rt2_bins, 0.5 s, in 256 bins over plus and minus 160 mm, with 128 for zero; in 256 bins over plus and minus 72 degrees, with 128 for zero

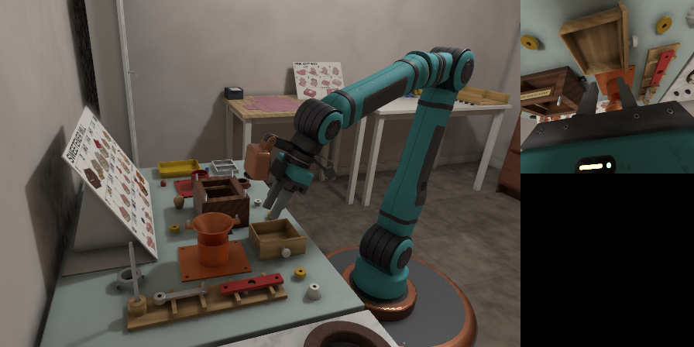R 555 39 108, 42 -9 -90, 19 98 -1, 34. Base. Camera 957 651 506, -47 -79 -39, -87 50 4

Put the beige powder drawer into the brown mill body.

0 133 148 111 127 125 127 175 128 128 128
